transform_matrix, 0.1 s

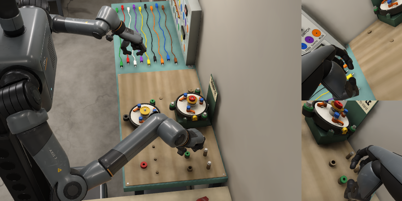R 594 -184 54, 0 0 -100, 86 51 0, 14, tips 17 25 107, 26 67 109, 6 44 74, -13 40 66. L 425 300 117, 0 0 -100, -100 -1 0, 9, tips 17 -28 108, 25 -64 109, 6 -44 75, -13 -40 66. Base. Camera 368 -922 1148, 7 67 -74, 99 -10 1
right matrix: -0.512 0.859 -0.001 0.594 0.859 0.512 0.002 -0.184 0.003 0.000 -1.000 0.054; gripper: 0.014; thumb: 0.017 0.025 0.107; index: 0.026 0.067 0.109; middle: 0.006 0.044 0.074; ring: -0.013 0.040 0.066
left matrix: 0.012 -1.000 0.000 0.425 -1.000 -0.012 -0.001 0.300 0.001 0.000 -1.000 0.117; gripper: 0.009; thumb: 0.017 -0.028 0.108; index: 0.025 -0.064 0.109; middle: 0.006 -0.044 0.075; ring: -0.013 -0.040 0.066
base: 0.000 0.000 0.000

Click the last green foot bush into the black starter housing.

right matrix: -0.511 0.860 0.002 0.594 0.860 0.511 -0.001 -0.186 -0.001 0.001 -1.000 0.048; middle: 0.006 0.044 0.075
left matrix: 0.014 -1.000 -0.001 0.425 -1.000 -0.014 -0.001 0.300 0.001 0.001 -1.000 0.117; index: 0.026 -0.064 0.109
base: 0.000 0.000 0.001
